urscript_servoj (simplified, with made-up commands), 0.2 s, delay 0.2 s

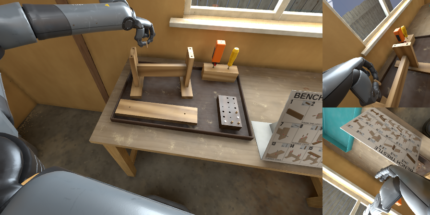R joints 88 114 -90 122 72 -34 -138, 628 -441 1249, 100 3 1, 1 1 -100, 91, tips 17 -7 123, 28 100 125, 6 101 124, -17 100 121. L joints 82 76 -84 95 83 -41 25, 700 265 1102, 7 -2 -100, -94 32 -7, 0, tips 17 -36 107, 25 -54 108, 6 -45 63, -14 -42 56. Torso joints 719. Base. Camera 121 21 1465, 57 17 -80, 29 -96 0
right: servoj([1.5287, 1.9838, -1.5682, 2.1260, 1.2579, -0.5895, -2.4101])
right: rq_move(14)
right: set_thumb([0.017, -0.007, 0.123])
right: set_index([0.028, 0.100, 0.125])
right: set_middle([0.006, 0.101, 0.124])
right: set_ring([-0.017, 0.100, 0.121])
left: servoj([1.4324, 1.3180, -1.4622, 1.6652, 1.4499, -0.7157, 0.4423])
left: rq_move(255)
left: set_thumb([0.017, -0.036, 0.107])
left: set_index([0.025, -0.054, 0.108])
left: set_middle([0.006, -0.045, 0.063])
left: set_ring([-0.014, -0.042, 0.056])
set_torso([0.719])
set_base([0.000, 0.000, 0.0000])

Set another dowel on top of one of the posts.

right: servoj([1.5274, 1.9846, -1.5692, 2.1261, 1.2566, -0.5875, -2.4094])
right: rq_move(13)
right: set_index([0.029, 0.100, 0.125])
right: set_ring([-0.018, 0.100, 0.121])
left: servoj([1.3843, 1.3321, -1.4452, 1.4897, 1.6327, -0.6809, 0.1660])
left: set_thumb([0.018, -0.041, 0.105])
left: set_index([0.025, -0.049, 0.105])
left: set_ring([-0.013, -0.042, 0.057])
set_base([0.000, 0.000, 0.0004])
